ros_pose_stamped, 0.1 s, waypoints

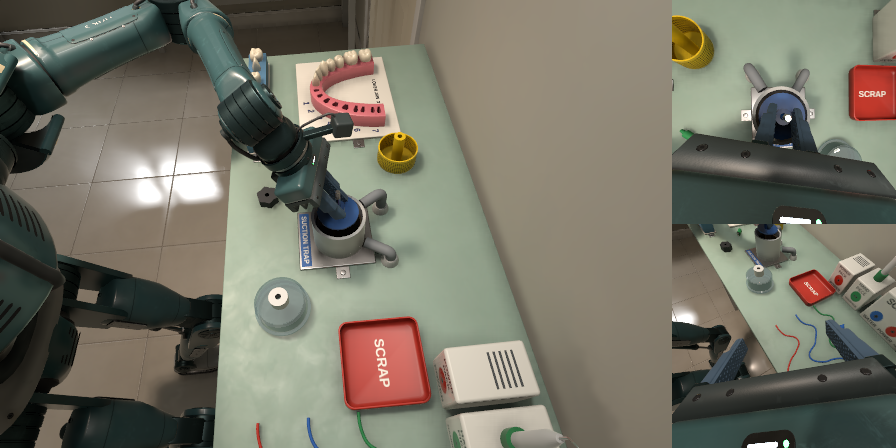R 315 -258 162, 49 63 -60, 87 -41 28, 110. L 512 126 110, 48 -10 -87, -22 -98 -1, 20. Base. Camera 490 -208 609, 3 51 -86, 100 -9 -2
right_pose: {position: {x: 0.3151, y: -0.2579, z: 0.1615}, orientation: {x: -0.721, y: -0.531, z: -0.429, w: 0.120}}
right_gripper: {position: 0.1100}
left_pose: {position: {x: 0.5123, y: 0.1264, z: 0.1097}, orientation: {x: 0.961, y: -0.109, z: 0.253, w: 0.024}}
left_gripper: {position: 0.0200}
base: {forward: 0.0000, left: 0.0000, turn_left: 0.000}

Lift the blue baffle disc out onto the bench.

left_pose: {position: {x: 0.5124, y: 0.1265, z: 0.1573}, orientation: {x: 0.961, y: -0.108, z: 0.254, w: 0.024}}
left_gripper: {position: 0.0000}
base: {forward: 0.0001, left: -0.0002, turn_left: 0.000}
